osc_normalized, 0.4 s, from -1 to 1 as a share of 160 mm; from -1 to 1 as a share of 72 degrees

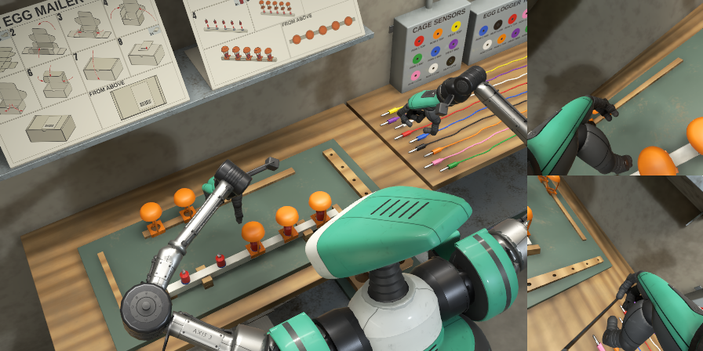R 532 -396 182, 1 1 -100, 90 43 2, 18, tips 17 24 107, 17 70 108, 6 44 74, -10 40 66, -21 39 59. L 561 135 167, -4 0 -100, -100 0 4, 69, tips 15 -5 124, 24 -88 125, 6 -89 125, -10 -39 63, -21 -39 58. Base. Camera -423 447 1306, 65 -27 -71, -46 -88 -9

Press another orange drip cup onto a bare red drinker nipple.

[0.000, 0.000, 0.000, 0.000, 0.000, 0.000, 0.63, 0.000, 0.000, 0.000, 0.000, 0.000, 0.000, 0.000, 0.000, 0.000, 0.000, 0.000, 0.000, 0.000, 0.000, 0.000, 0.496, 0.231, -0.053, 0.006, -0.011, 0.003, -0.42, 0.000, 0.000, 0.000, 0.000, 0.000, 0.000, 0.000, 0.000, 0.000, 0.000, -0.010, 0.011, 0.000, 0.000, 0.000, 0.000, 0.000, 0.000]
